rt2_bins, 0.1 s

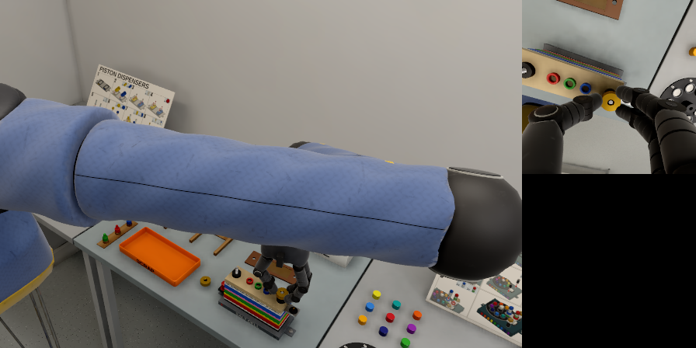R 523 -460 132, 0 -4 -100, 26 -96 4, 18, tips 0 -21 176, 15 19 178, -15 21 178. Base. Camera -131 -750 948, 72 41 -56, 54 -84 7

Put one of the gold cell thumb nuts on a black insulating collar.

0 129 127 128 128 128 93 249 128 128 128 128 128 128 128 128 128 128 128 128
